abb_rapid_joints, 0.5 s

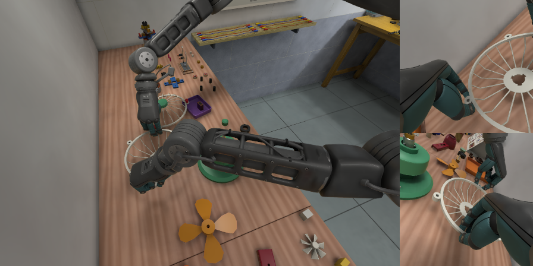R joints 47 34 -67 68 91 -50 -59, 568 -149 83, 0 0 -100, 27 96 0, 1, tips 15 38 124, 24 54 125, 7 54 125, -10 41 59. L joints 32 8 -43 69 12 -55 26, 619 42 81, 0 0 -100, -97 25 0, 5, tips 15 -32 124, 16 -59 126, 6 -44 66, -10 -41 58. Torso joints 483. Base. Camera 568 296 560, -21 -61 -76, -94 34 -1
T_ROB_R: MoveAbsJ [46.6,33.7,-66.8,67.9,90.7,-50.2,-59.0], vmax, fine, tool0;
T_ROB_R: g_MoveTo 0.8;
T_ROB_R: Set_thumb [15.3,37.9,124.0];
T_ROB_R: Set_index [24.0,53.5,125.4];
T_ROB_R: Set_middle [6.8,53.9,124.9];
T_ROB_R: Set_ring [-9.8,40.6,59.1];
T_ROB_L: MoveAbsJ [31.6,8.5,-43.3,69.0,11.6,-54.5,25.8], vmax, fine, tool0;
T_ROB_L: g_MoveTo 4.8;
T_ROB_L: Set_thumb [15.1,-31.7,124.1];
T_ROB_L: Set_index [16.2,-59.1,125.7];
T_ROB_L: Set_middle [6.3,-43.8,65.6];
T_ROB_L: Set_ring [-9.8,-41.1,58.1];
Set_torso [483.5];
Set_base [0.0,0.0,0.0];

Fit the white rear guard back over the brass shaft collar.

T_ROB_R: MoveAbsJ [49.2,47.6,-65.8,98.9,83.4,-54.9,-35.4], vmax, fine, tool0;
T_ROB_R: g_MoveTo 0.3;
T_ROB_R: Set_thumb [17.0,53.9,118.3];
T_ROB_R: Set_index [21.7,44.9,122.6];
T_ROB_R: Set_middle [6.0,47.3,121.8];
T_ROB_R: Set_ring [-9.8,42.1,56.2];
T_ROB_L: MoveAbsJ [26.9,17.7,-40.2,100.3,14.2,-76.3,28.4], vmax, fine, tool0;
T_ROB_L: g_MoveTo 0.0;
T_ROB_L: Set_thumb [17.1,-45.9,120.2];
T_ROB_L: Set_index [17.9,-44.7,120.5];
T_ROB_L: Set_middle [6.3,-45.0,63.2];
T_ROB_L: Set_ring [-9.8,-42.1,56.1];
Set_torso [485.2];
Set_base [-0.2,0.0,0.0];
